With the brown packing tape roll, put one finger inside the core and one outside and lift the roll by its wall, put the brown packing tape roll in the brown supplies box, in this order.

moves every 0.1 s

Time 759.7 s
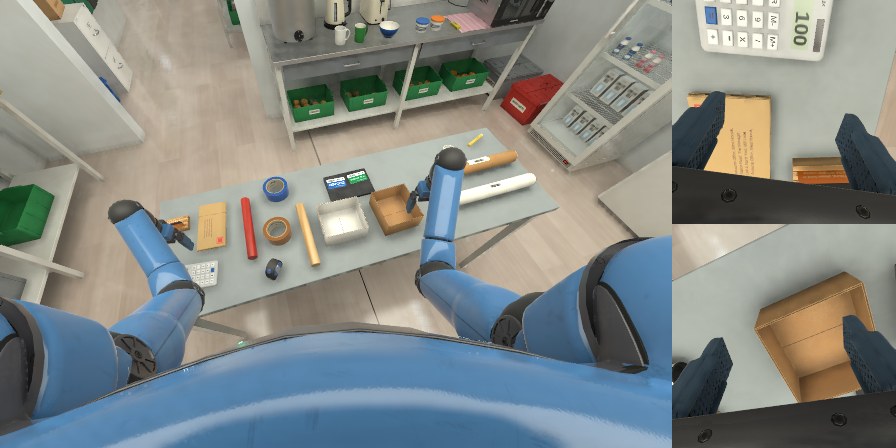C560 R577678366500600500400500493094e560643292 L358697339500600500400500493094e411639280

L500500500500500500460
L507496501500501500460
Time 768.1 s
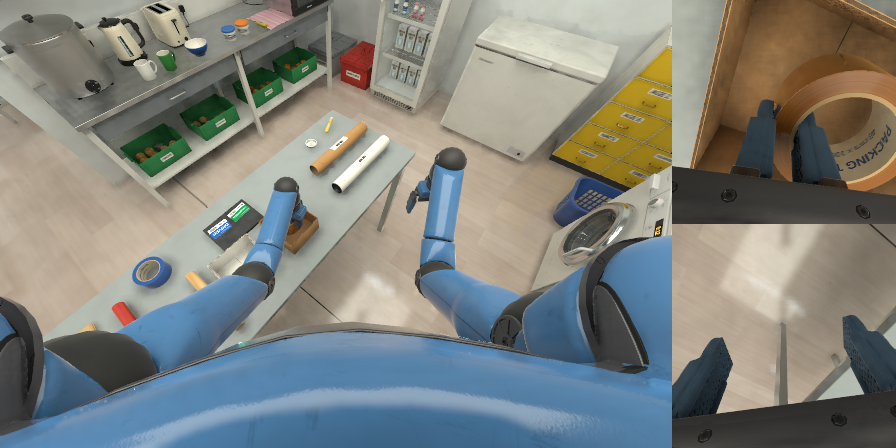C560 R577678366500600500400500493094e560643292 L461712369500600500410500544019e450639291

L499523499
L499514499
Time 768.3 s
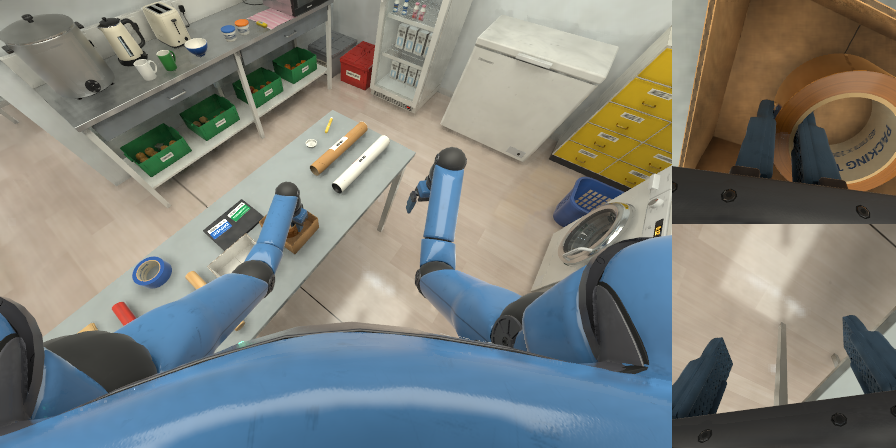C560 R577678366500600500400500493094e560643292 L461716369500600500410500544019e451639292

L500506500
L500501500
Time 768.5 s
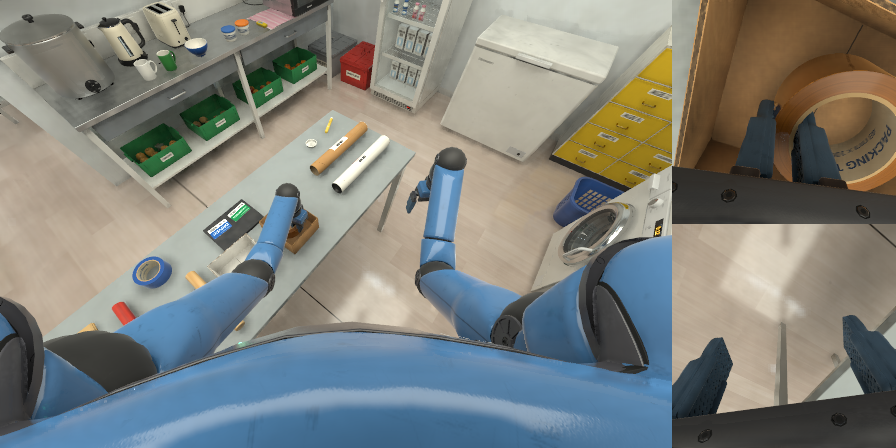C560 R577678366500600500400500493094e560643292 L461717370500600500410500544019e450638293

hold
hold
L500501499499500500515
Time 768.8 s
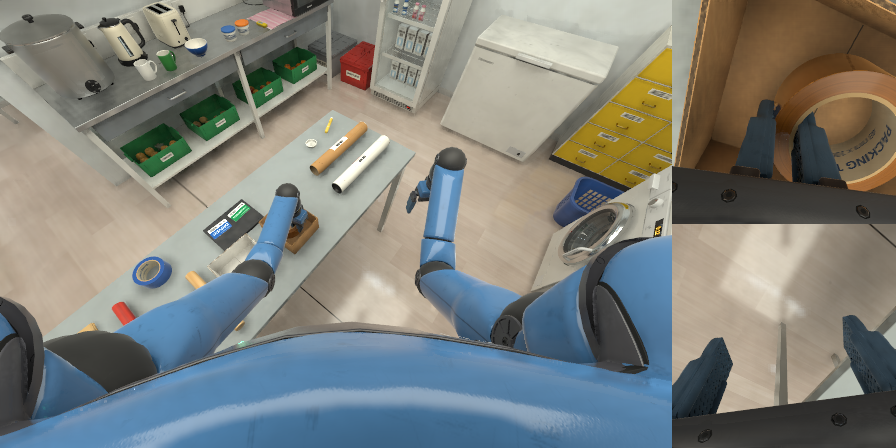C560 R577678366500600500400500493094e560643292 L461717370500600500410500544019e450639293

L500500499499500500514
hold
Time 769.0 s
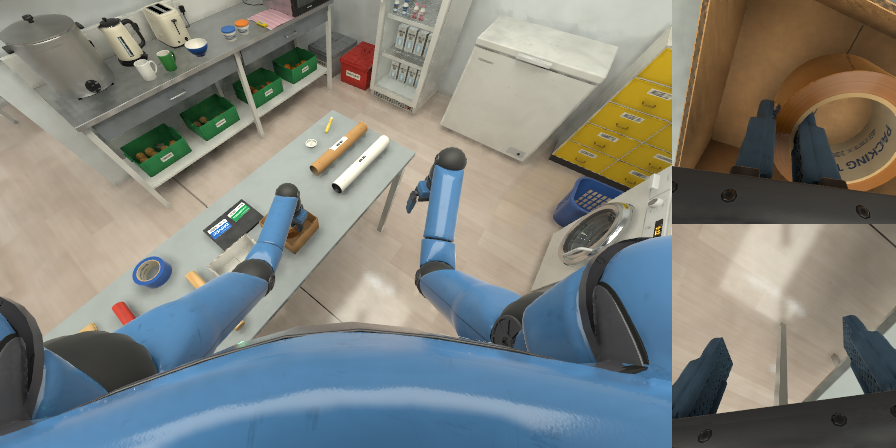C560 R577678366500600500400500493094e560643292 L461717370500600500410500544019e451638293

hold
hold
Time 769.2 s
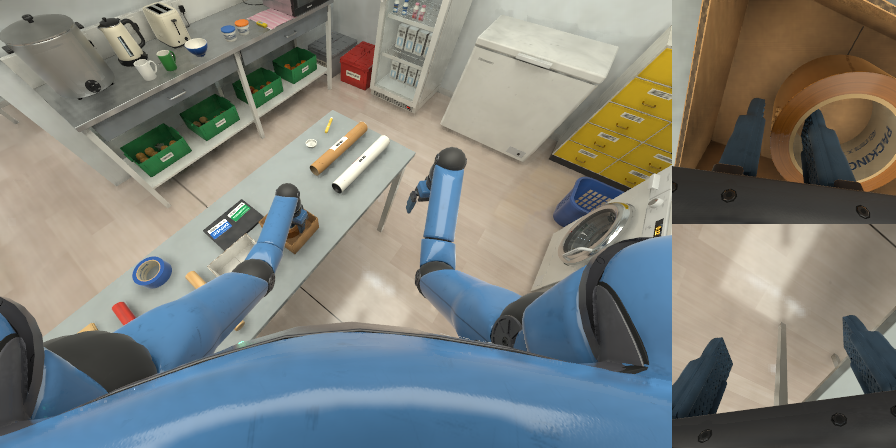C560 R577678366500600500400500493094e560643292 L461717369500600500410500544033e450638293

L500500500
L500493500
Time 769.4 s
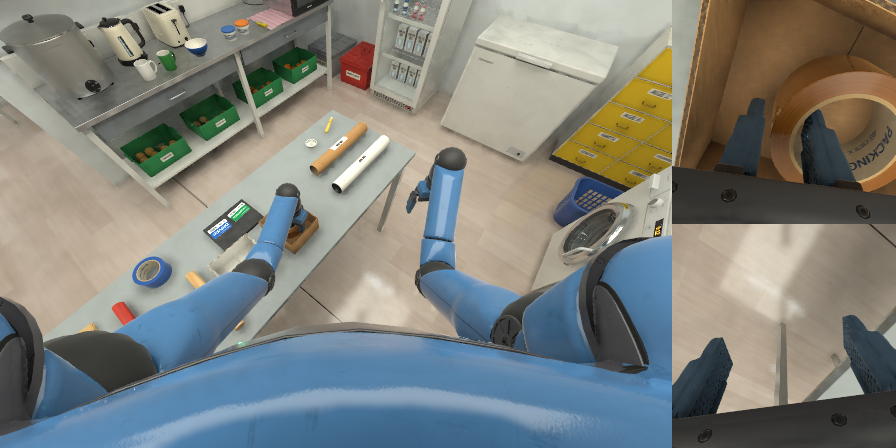C560 R577678366500600500400500493094e560643292 L461717369500600499410500544033e451638293

L501481501
L501468501
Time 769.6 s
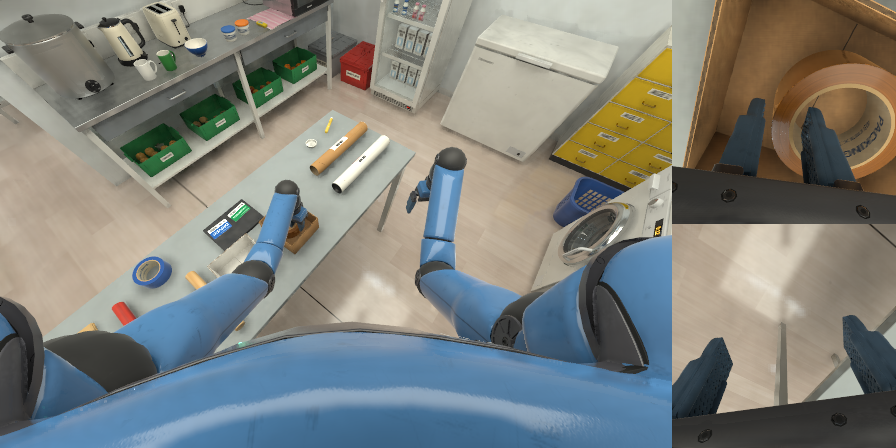C560 R577678366500600500400500493094e560643292 L461712370500600500410500544033e450639292

L500457500
L500450499500500500540
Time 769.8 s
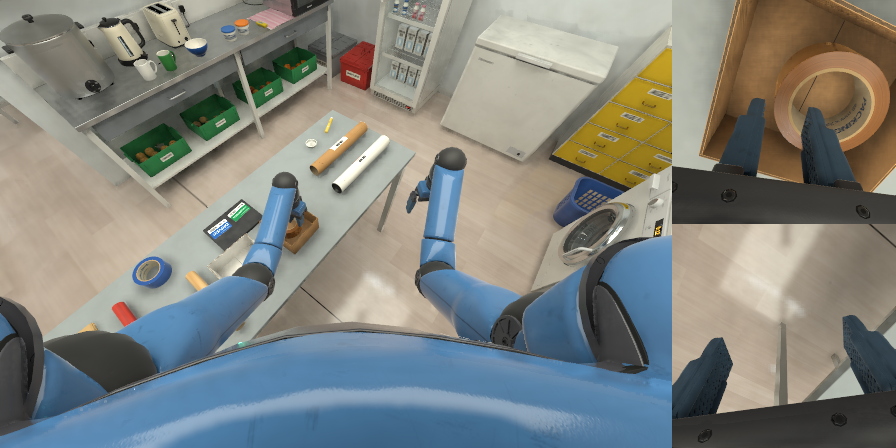C560 R577678366500600500400500493094e560643292 L461702370500600500410500544033e450640291

L500449499500500500540
L500454500499500500540
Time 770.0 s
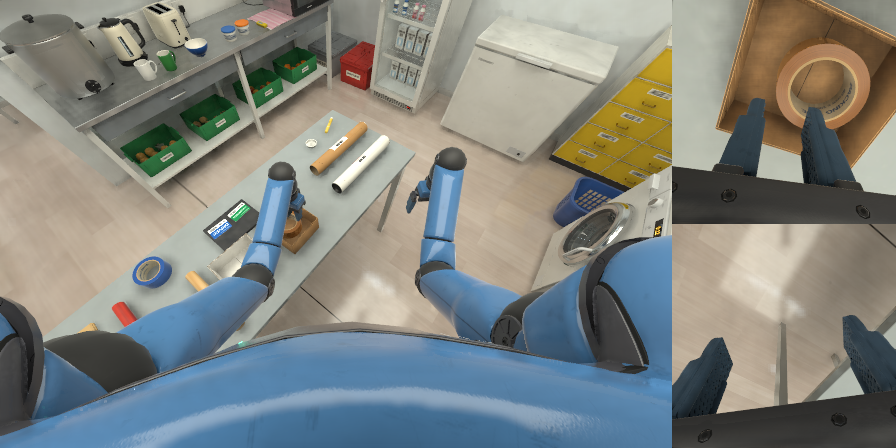C560 R577678366500600500400500493094e560643292 L461691370500600500410500544038e450640290

L500464500499500500540
L500477500499500500540
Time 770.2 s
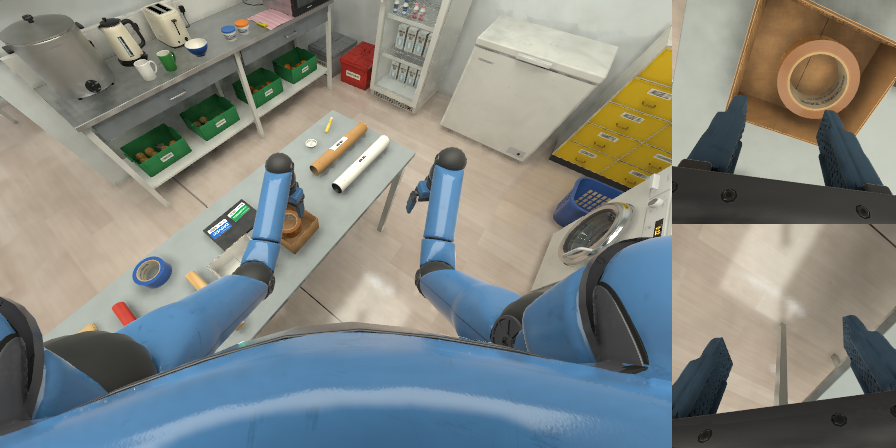C560 R577678366500600500400500493094e560643292 L461684370500600500410500544067e450639292

L500490500500500500534
hold
